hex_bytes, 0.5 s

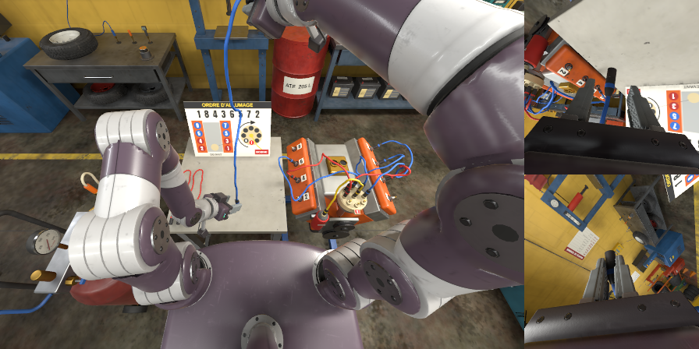R -17 145 487, -41 33 85, -45 74 -50, 15. L -113 690 314, 43 76 48, -79 6 61, 50. Base. Head 0 57. Camera 1744, 0 84 54, 100 0 0

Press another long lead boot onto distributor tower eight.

80C7F880A800800800FFF80E7F594D7FA81580577B800800800800800
